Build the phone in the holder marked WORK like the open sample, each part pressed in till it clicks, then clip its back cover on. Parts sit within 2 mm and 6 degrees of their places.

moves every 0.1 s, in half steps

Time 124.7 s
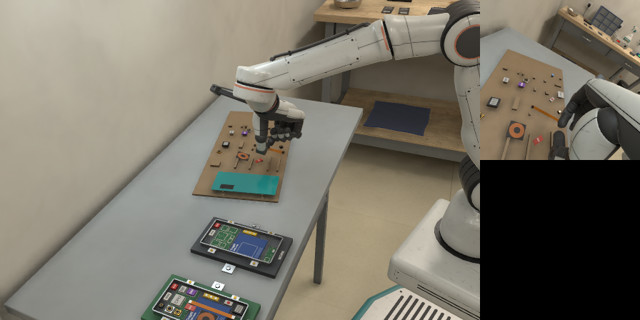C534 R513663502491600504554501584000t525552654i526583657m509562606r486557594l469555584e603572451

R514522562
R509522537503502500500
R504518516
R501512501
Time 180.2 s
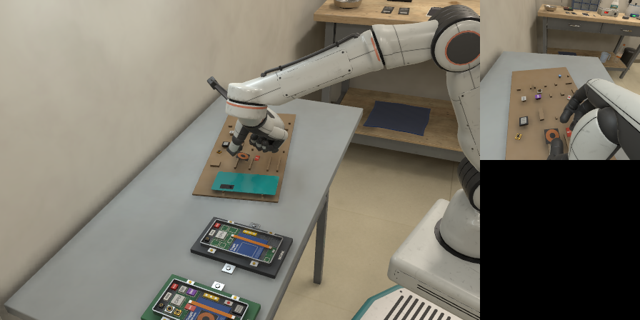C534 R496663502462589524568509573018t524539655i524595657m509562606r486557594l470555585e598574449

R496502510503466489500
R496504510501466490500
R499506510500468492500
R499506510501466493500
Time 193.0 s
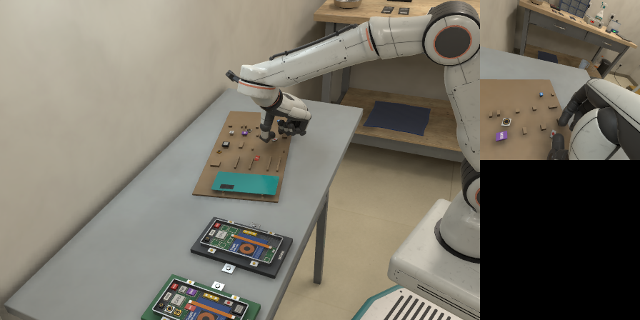C534 R520669524485597518577500563006t525547654i525586656m509562605r486557594l469556585e599574457

hold
R496504507
R490512513
R493516510
R500514503
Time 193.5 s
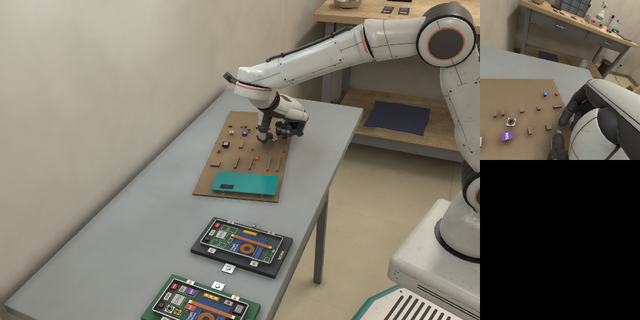C534 R518671526485597517577500563006t525547654i525586656m509562605r486557594l469556585e597575458

R503508500
R503504500
hold
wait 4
R504498499
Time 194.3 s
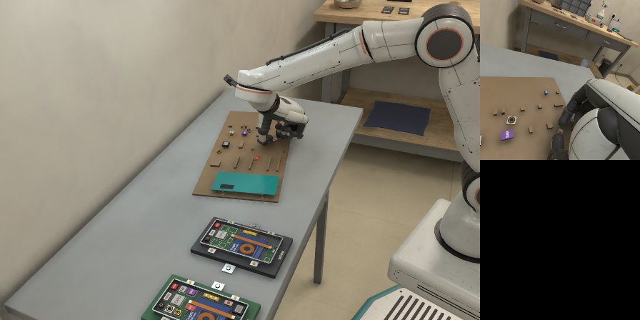C534 R518673526485597518577500563006t525547654i525586656m509562605r486557594l469556585e596575458

hold
hold
hold
R500498500t500505500i501495500
R499498501
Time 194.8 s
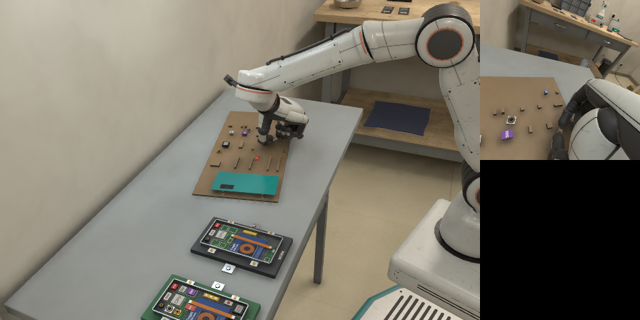C534 R518673526485597518577500563005t525547654i525585656m509562605r486557594l469556585e597575458

Rt500505500
Rt500503500i500495500
R503494500t500500499i500498499r500500499l501500499
R503488500m500500496r500500496l501500497
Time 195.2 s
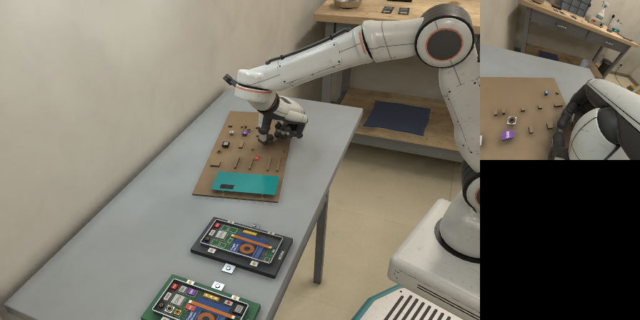C534 R518672526485597518577500563000t524550655i526581657m509561605r486557593l470556584e596575458

R503482500t500503498i501497498l501500496
R503478500m500500495r500500496
R503476492500492500500m500500496r500501496l500501497
R500478480500482500500
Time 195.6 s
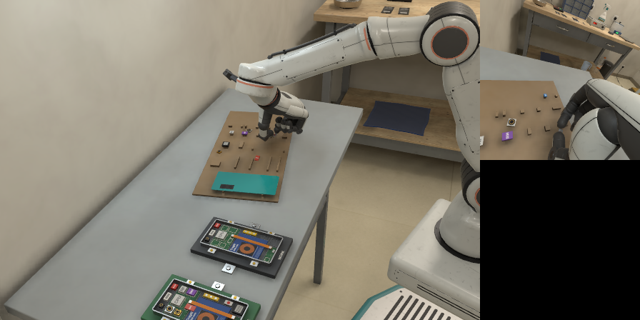C534 R518668524484597517574500567000t524550655i526581657m509562599r486558588l470557580e598574457

R499478465500472500500
R499478453501466501500
R499478442501464501500i500497499m500501499r499501499l500500499
R497480438500462500500
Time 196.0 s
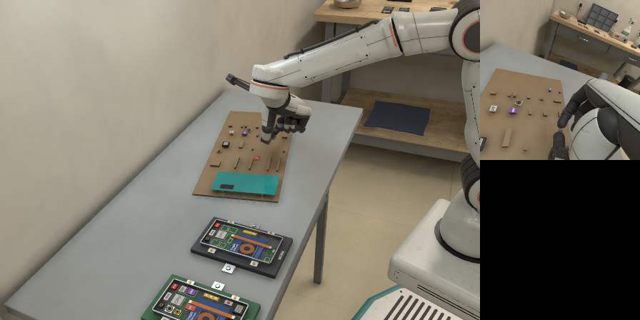C534 R516664513480597513555500583000t524550655i526582657m509562598r486559587l469557579e608570452

R497484435499462499500
R497486432499462501500
R496488428499462501500
R496488428500462500500
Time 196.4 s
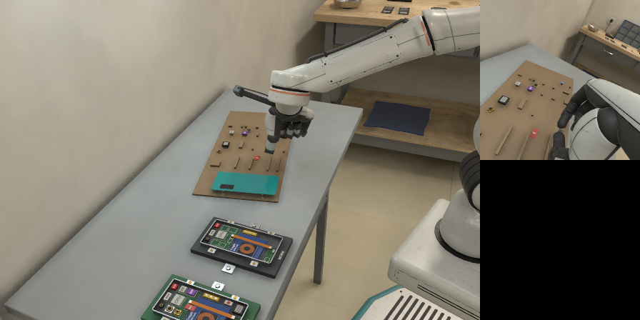C534 R515661498478597507529499596001t524550655i526582657m509563597r485559586l469557578e620567447

R494492429500464500500
R494492429497464500500
R494494426497462500500
R493494425497462500500
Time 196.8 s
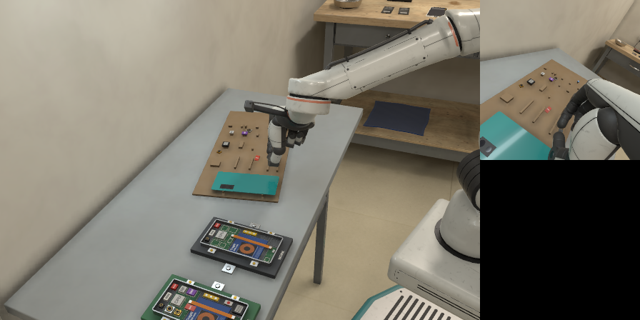C534 R513660481477597501501499600001t524550655i526582657m509563597r485559586l469557578e629566445

R493496422499462501500
R493496425499462501500
R494500426497462500500
R493500428497462500500
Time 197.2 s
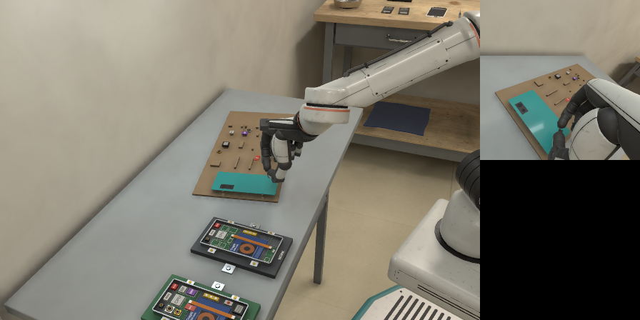C534 R511660464478597495473499596001t524550655i526582657m509563597r485559586l469557578e636566445

R491500426497462500500
R493502425497460500500
R491502426497460500500
R491502429496462501500
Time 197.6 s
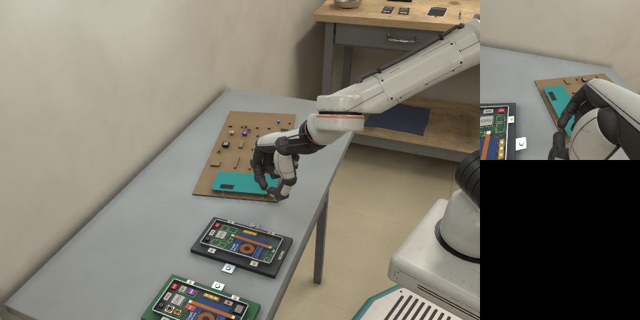C534 R509660447481598489446499584001t524550655i526582657m509563597r485559586l469557578e640566446

R493506431496462501500
R493506434499462501500
R493508436499462501500
R493510439497464500500
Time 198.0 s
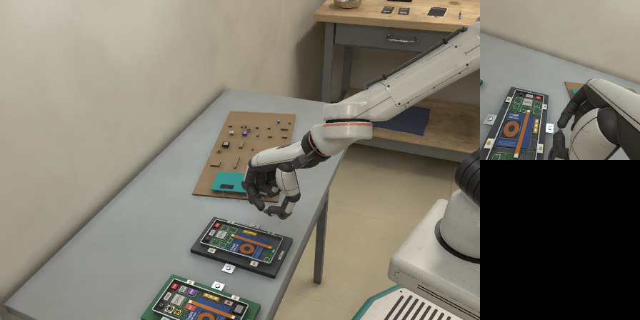C534 R508663432485598484424499565001t524550655i526582657m509563597r485559586l469557578e641566447

R493512445497464500500
R493512456497466500500
R496514470497472500500
R497512483496480501500
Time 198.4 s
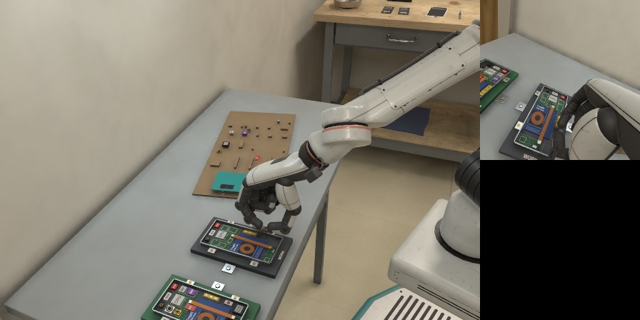C534 R507666423490598481411500546001t524550655i526582657m509563597r485559586l469557578e639566446

R499512493
R500510500499498501500
R501506501
hold
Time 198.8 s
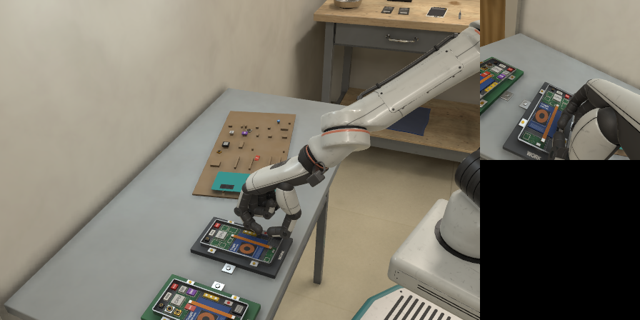C534 R507668422490597480410500544001t524550655i526582657m509563597r485559586l469557578e638566446

hold
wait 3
R501498504
Rt501502500
R500500503
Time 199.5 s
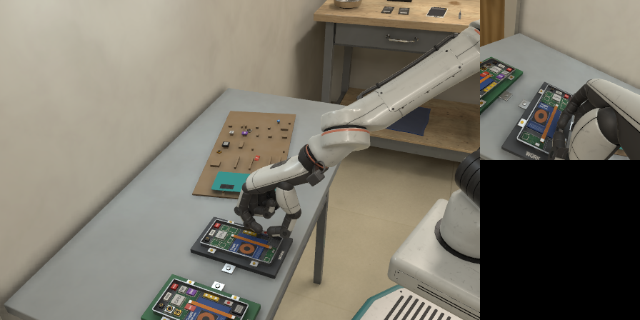C534 R507668423489597480410500544001t525550655i526581657m509563597r485559586l469557578e638566446

hold
R501498501
R501498501
R501504501497494500500
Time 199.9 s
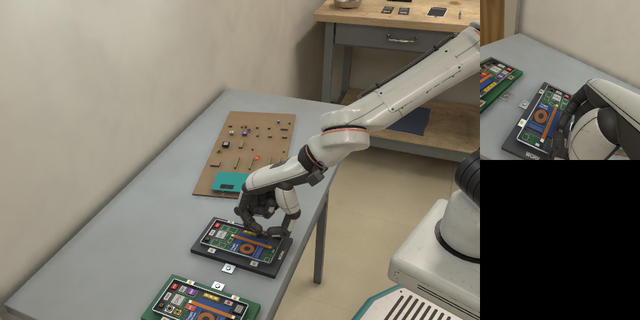C534 R506668423490597479410500544001t525550655i526581657m509563597r485559586l469557578e638566446

R501508501494490500500
R501508504496494501500
R501506504
R501504501
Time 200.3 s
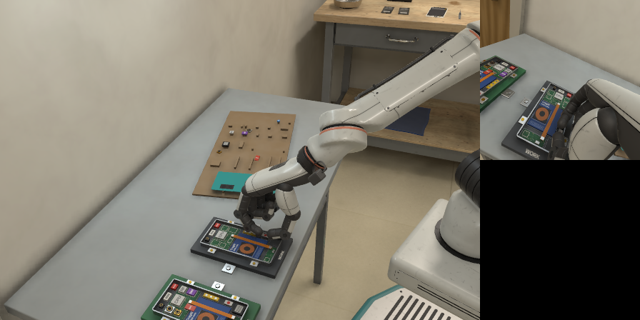C534 R506670423490597477408500540001t525550655i526581657m509563597r485559586l469557578e638566446

hold
R503500500
hold
hold
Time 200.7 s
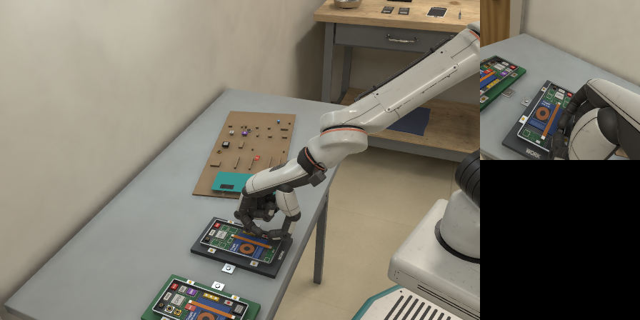C534 R507670423490597477408500540001t525550655i526581657m509563597r485559586l469557578e638566446

hold
Rt500502499i500498499
Rt500501500i500499500
Rt500499500i500501500
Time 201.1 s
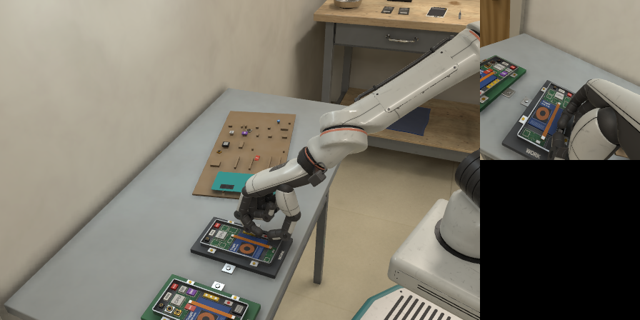C534 R507670423490597477408500540001t525550655i526581657m509563597r485559586l469557578e638566446

Rt500498500i500502500
Rt500497500i500503500
Ri500504500m500500503r500500503l500500502
Rt500499499r500498504l501498504
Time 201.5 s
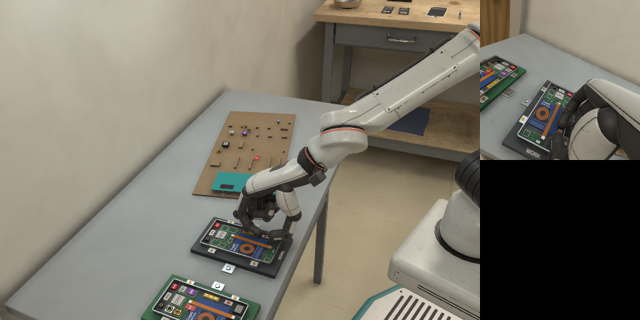C534 R507670423490597477408500540005t525547655i526585657m509562599r486559588l469557579e638566446

Rt500500499r500498505l501498504
R501494501m499499505r500499504l501499504
R501488501m499499505r500500503
R501468501m500500503r500500502
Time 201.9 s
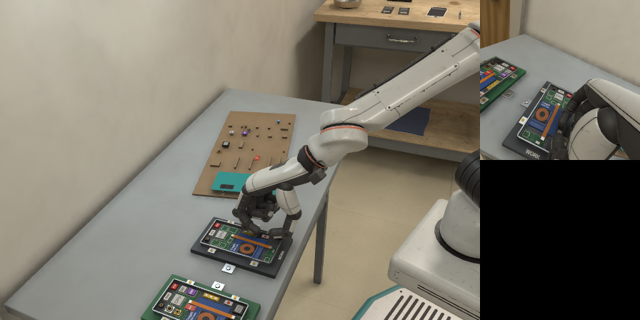C534 R507669423490597477409500540005t525547654i526586657m509561603r486557592l469555584e638566446

R501442501m500500502
R501442501r500500501
R501472501
R500494500
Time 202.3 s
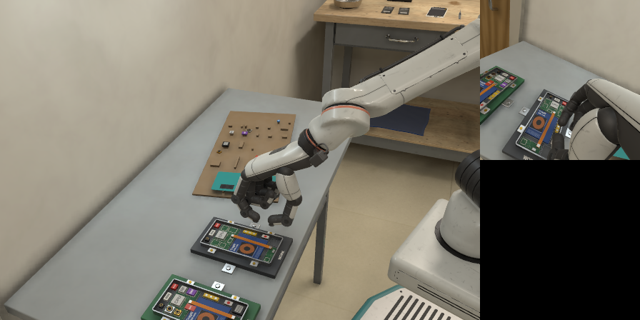C534 R507660423490597477409500540005t525547654i526586657m509561605r486557594l470555584e642566447

hold
hold
Rt505503501i499504502m500500502
Rt533518502i498525512m499501520r500499507l501500502
Rt558541492i501577507m497542565r498513549l500499519
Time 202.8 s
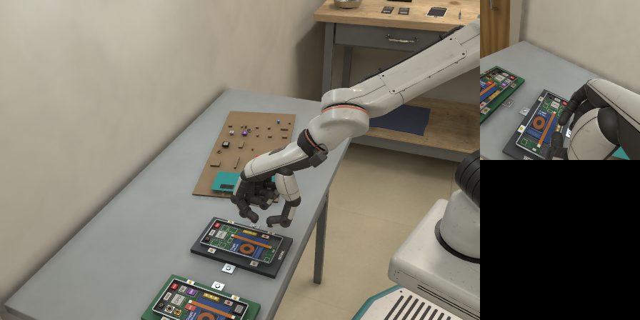C534 R506660423490597477408500540004t534551656i525593661m509561610r486557595l470555585e642566447

Rt561563473i508597489m495616563r491573576l489530557
Rt533573456i510585471m498644522r490633547l476588554
Rt498564455i511538479m501610480r491634495l469614517
Rt484540470i507513489r497581467l479586484
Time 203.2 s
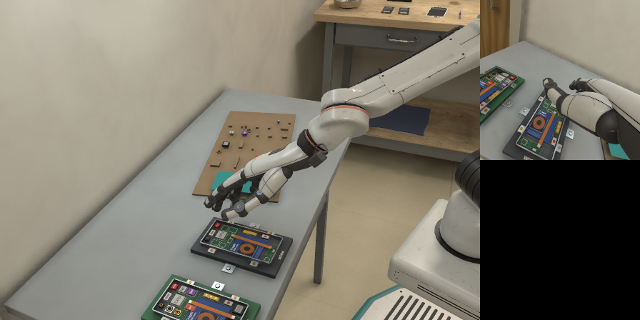C534 R506660423490597477408500540049t597620625i532693648m505687669r476655670l453610649e642566447

Rt492514487i502497503m501509493l494534480
Rt497490507i492469524m499468519r501493506l500504495
Rt493467519i486422538m499400521r503435531l504474515
Rt476448519i490388528m501362474r508373507l517415513
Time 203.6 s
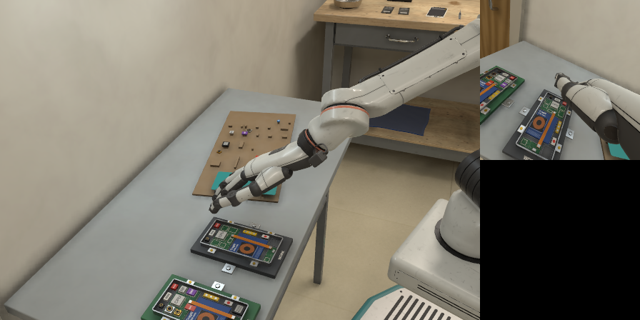C534 R506660423490597477408500540024t582641610i532681660m506692666r476697647l441667628e642566447

Rt459437504i496403508m503391435r509372451l526392473
Rt458447493i502443495m503451435r507422424l521419444
Rt473468493i501482496m501491469r503478445l513470450
Rt486486496i500496499m501499493l505497480
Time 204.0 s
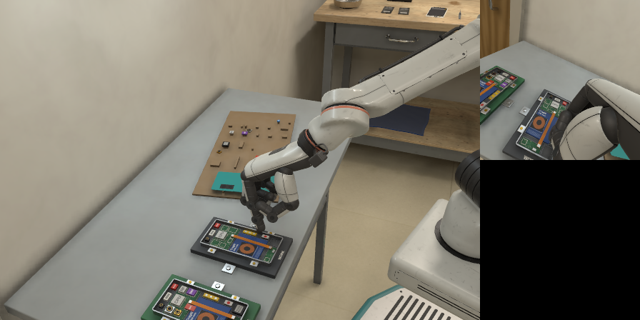C534 R506660423490597477409500540000t540570619i524573678m508562611r485558604l467555599e642566447

Rt495497497m500500497r500499496l501500492
R501498510t497498497i500498499
R501498521i500498499r500500499
R503498540501500504500t499499499
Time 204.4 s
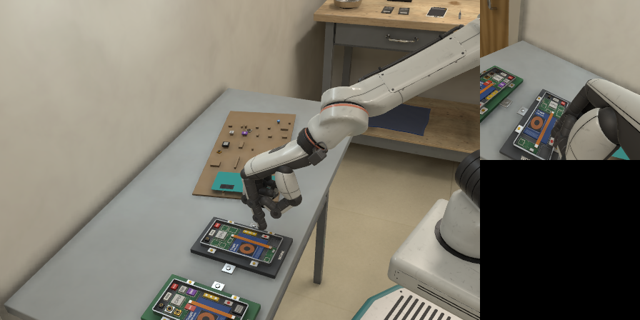C534 R506660425490597477408500540000t530563614i524568677m509562606r486557594l468555585e642566446

R503498559504502507500i500499500
R503496579507502507500i500500501
R503494593508502508500i500499500
R501492603510502510500
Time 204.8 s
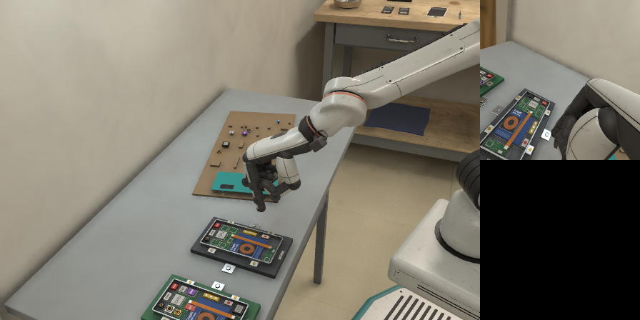C534 R506659441485597481409494541000t530563614i525568677m509562606r486557594l468555585e646567445

R503492605511502511500
R504490606513502513500i500501500
R504492606513504513500
R503494599513504513500
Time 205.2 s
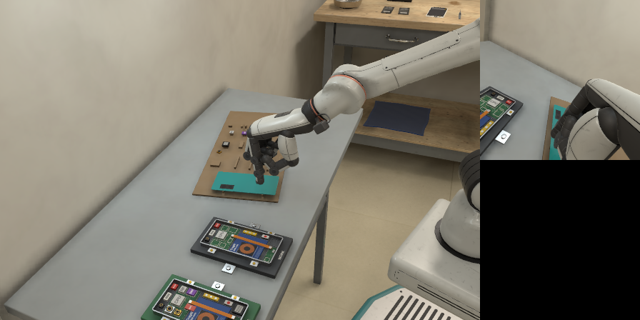C534 R506657463476596488411483541000t530562614i525566676m509562606r486557594l468555585e648567442

R503496582511504511500
R504498572511502508500i499502501
R503500562510502507500
R501502549507502507500
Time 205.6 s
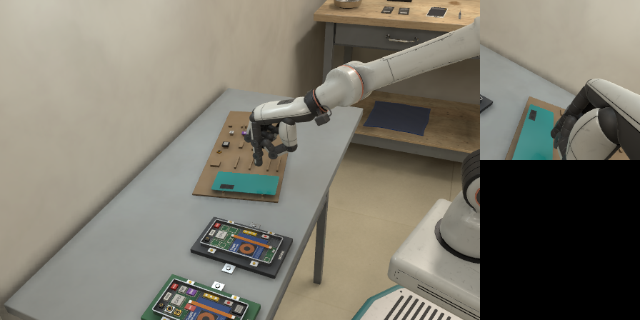C534 R506656479469595496413474541000t530562614i525567676m509562606r486557594l468555585e647567441

R504504538506502506500
R504502535506502506500i500501500
R503502534506502506500
R501504533506502506500
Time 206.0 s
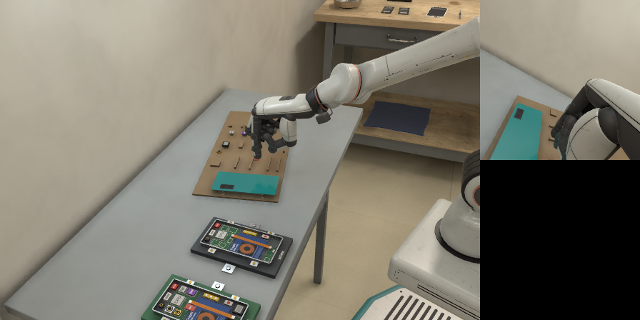C534 R506657487465594499414468541000t530563614i525568676m509562606r486557594l468555585e645567440

R501504533506502506500i500499500
R501506530504500504500i500498500
R503506525504500504500i500499500
R501506524504502504500i500501500
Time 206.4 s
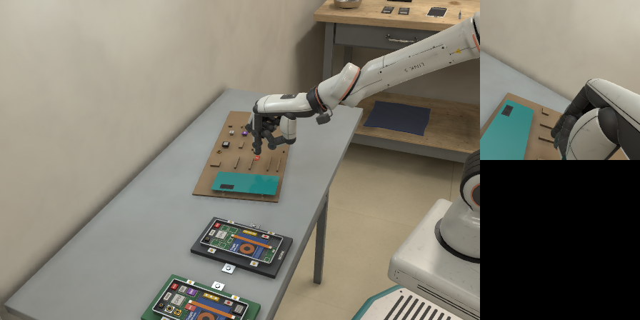C534 R506658494462593502416464540000t530563614i525567676m509562606r486557594l468555585e642566441

R503506525506502506500
R503506525506500506500
R503504525504500504500
R501512527504502504500i499502501
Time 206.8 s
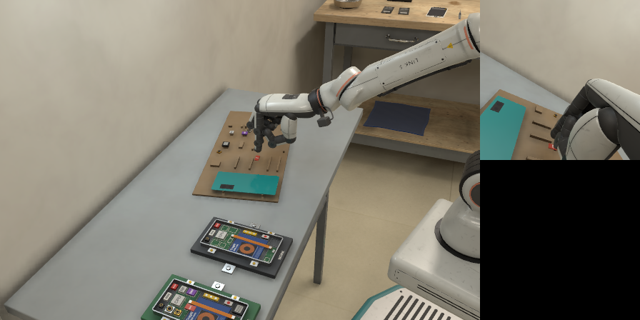C534 R506660499459591506417461540000t530562614i525565676m509562606r486557594l468555585e640566442

R500522528507502507500
R503524523506502506500
R504516513i500501500
R503508503501500501500
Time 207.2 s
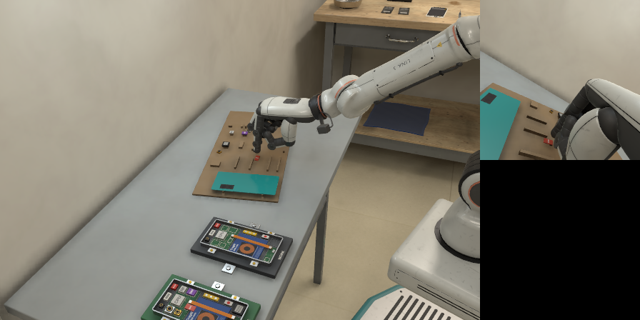C534 R506665504456589509419456539000t530563614i525567677m509562606r486557594l468555585e636566444

hold
Ri500499500
hold
R501498501i500500501
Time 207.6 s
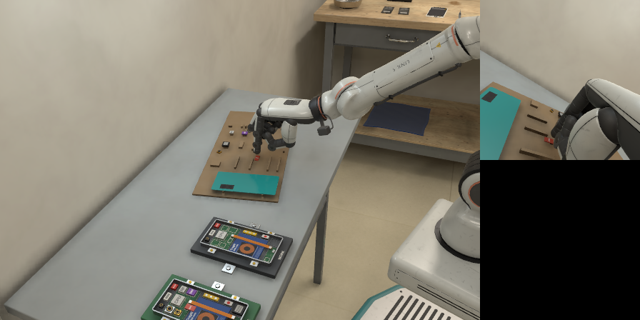C534 R506665504456589509419456539000t530563614i524568677m509562606r486557594l468555585e636566444

hold
R501500501
R500510500
R500518500
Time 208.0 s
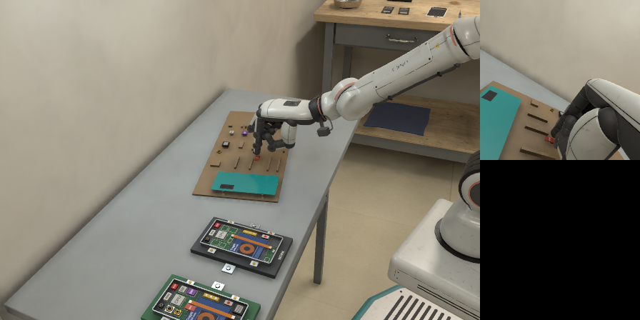C534 R506666504456589509419456539000t530563614i525568677m509562606r486557594l468555585e635566445

R500518500
R501510501
R503504506499500499500
R503502511
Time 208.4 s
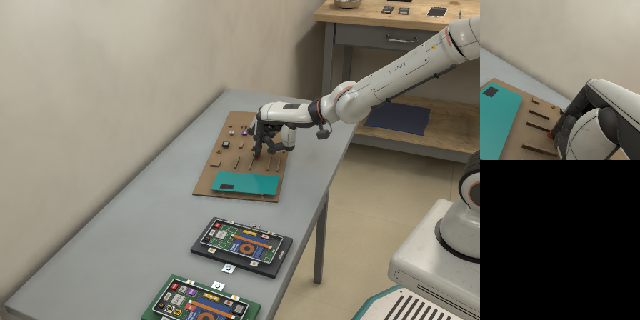C534 R506668505456589509419456539000t530563614i525568677m509562606r486557594l468555585e633566446

R501500516500500500500
R503500517
R503502517
R501502516
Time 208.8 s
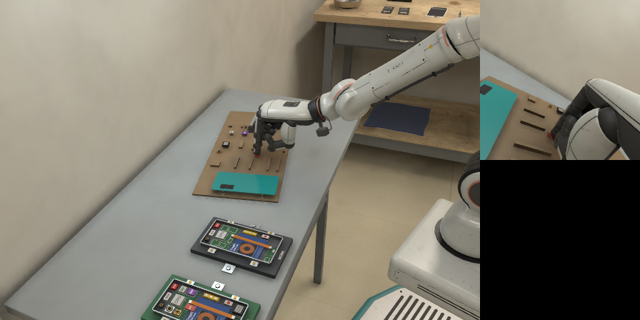C534 R506668508456589509419456539000t530563614i525568677m509562606r486557594l468555585e632566447

R501500510i499501500
hold
R501492501
R501484501i499503501
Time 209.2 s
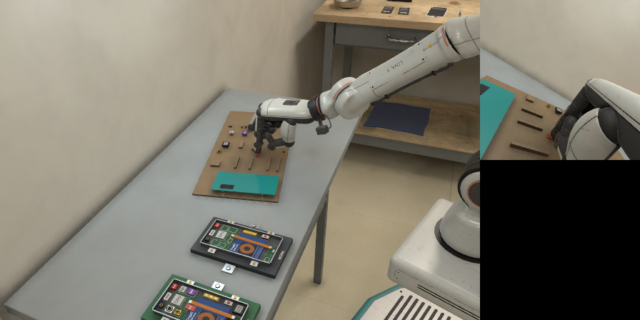C534 R506668509456589509419456539000t530562614i525566676m509562606r486557594l468555585e632566447

R500476500499500496500
R500472500497498492500i500502501
R500470503496498490500
R499474504494500492500
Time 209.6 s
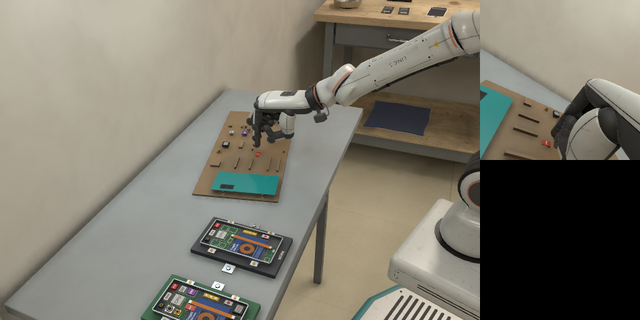C534 R506663509461592507417461539000t530563614i525568677m509562606r486557594l468555585e634566445

R497480503496500493500
R500486503496500490500
R501486504496500490500
R500484506496500490500
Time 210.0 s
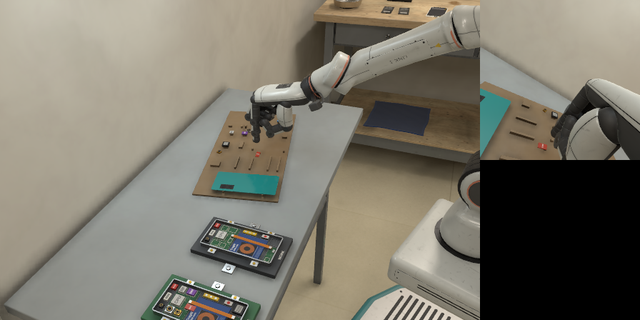C534 R506659510468595503414469540000t530563614i525568677m509562606r486557594l468555585e634566445

R501486504496500490500
R500488506496498487500
R501490507494498483500
R501490510493500482500
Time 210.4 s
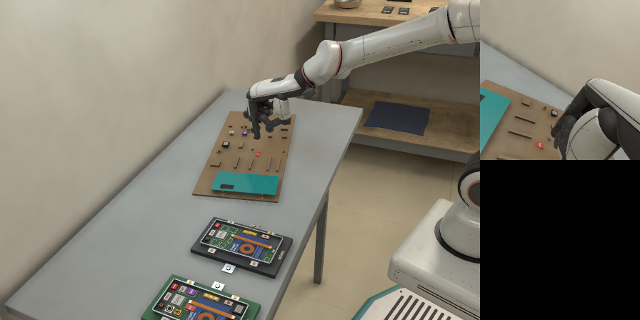C534 R506657511478597499411480541000t530563614i525568677m509562606r486557594l468555585e632566447

R501490513493500479500
R503494514491500477500
R503496514493500479500
R501498510494498483500
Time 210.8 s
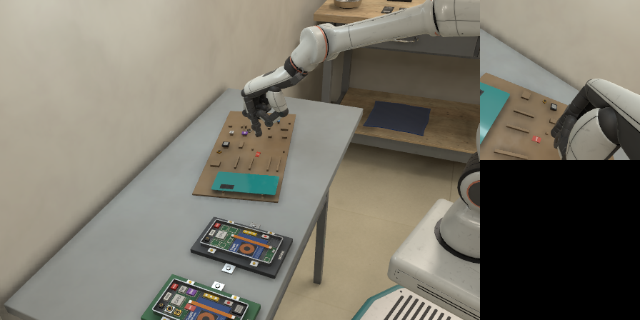C534 R507656513493600493409496542000t530563614i525568677m509562606r486557594l468555585e626566451

R501498504496498490500
R503498503499500496500
hold
hold
hold
